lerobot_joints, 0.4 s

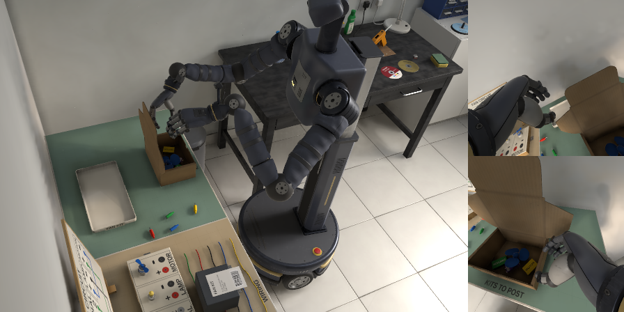R joints 32 24 -19 87 55 -69 21, 611 -141 116, -13 56 -82, 99 14 -5, 47, tips 15 15 124, 21 77 126, 4 78 125, -12 78 122, -28 79 109. L joints 48 29 -41 121 9 -86 59, 601 115 314, 50 -15 -85, -86 -13 -49, 34, tips 15 -22 125, 21 -72 126, 4 -71 125, -12 -71 122, -28 -72 109. Torso joints 732. Base. Camera 767 1248 1366, -22 -66 -71, -97 24 8
{"right_j1.pos": 31.7, "right_j2.pos": 23.9, "right_j3.pos": -18.7, "right_j4.pos": 86.7, "right_j5.pos": 55.3, "right_j6.pos": -69.2, "right_j7.pos": 21.1, "right_grip.pos": 49, "right_thumb_x.pos": 15.2, "right_thumb_y.pos": 15.0, "right_thumb_z.pos": 123.9, "right_index_x.pos": 20.9, "right_index_y.pos": 76.7, "right_index_z.pos": 125.5, "right_middle_x.pos": 3.9, "right_middle_y.pos": 77.9, "right_middle_z.pos": 124.7, "right_ring_x.pos": -12.3, "right_ring_y.pos": 78.1, "right_ring_z.pos": 121.9, "right_little_x.pos": -27.6, "right_little_y.pos": 78.9, "right_little_z.pos": 108.8, "left_j1.pos": 48.2, "left_j2.pos": 28.8, "left_j3.pos": -40.9, "left_j4.pos": 120.9, "left_j5.pos": 9.0, "left_j6.pos": -85.8, "left_j7.pos": 58.7, "left_grip.pos": 36, "left_thumb_x.pos": 14.9, "left_thumb_y.pos": -22.4, "left_thumb_z.pos": 124.6, "left_index_x.pos": 21.0, "left_index_y.pos": -71.8, "left_index_z.pos": 125.6, "left_middle_x.pos": 4.1, "left_middle_y.pos": -71.3, "left_middle_z.pos": 125.4, "left_ring_x.pos": -12.4, "left_ring_y.pos": -71.1, "left_ring_z.pos": 122.0, "left_little_x.pos": -27.9, "left_little_y.pos": -72.4, "left_little_z.pos": 109.3, "t1.pos": 732.1, "forward.pos": 0.0, "left.pos": 0.0, "turn_left.pos": 0.0}

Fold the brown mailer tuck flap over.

{"right_j1.pos": 31.6, "right_j2.pos": 23.9, "right_j3.pos": -18.6, "right_j4.pos": 86.8, "right_j5.pos": 55.3, "right_j6.pos": -69.1, "right_j7.pos": 21.1, "right_grip.pos": 46, "right_thumb_x.pos": 15.3, "right_thumb_y.pos": 16.3, "right_thumb_z.pos": 124.1, "right_index_x.pos": 20.9, "right_index_y.pos": 76.5, "right_index_z.pos": 125.4, "right_middle_x.pos": 3.9, "right_middle_y.pos": 75.8, "right_middle_z.pos": 124.8, "right_ring_x.pos": -12.4, "right_ring_y.pos": 77.1, "right_ring_z.pos": 121.8, "right_little_x.pos": -27.6, "right_little_y.pos": 78.9, "right_little_z.pos": 108.7, "left_j1.pos": 56.8, "left_j2.pos": 14.1, "left_j3.pos": -50.1, "left_j4.pos": 103.8, "left_j5.pos": -1.3, "left_j6.pos": -86.4, "left_j7.pos": 60.9, "left_grip.pos": 30, "left_thumb_x.pos": 14.9, "left_thumb_y.pos": -25.3, "left_thumb_z.pos": 124.1, "left_index_x.pos": 21.0, "left_index_y.pos": -70.0, "left_index_z.pos": 125.2, "left_middle_x.pos": 4.1, "left_middle_y.pos": -70.5, "left_middle_z.pos": 125.0, "left_ring_x.pos": -12.5, "left_ring_y.pos": -69.3, "left_ring_z.pos": 122.0, "left_little_x.pos": -27.8, "left_little_y.pos": -72.0, "left_little_z.pos": 109.3, "t1.pos": 732.4, "forward.pos": 0.0, "left.pos": 0.0, "turn_left.pos": 0.0}
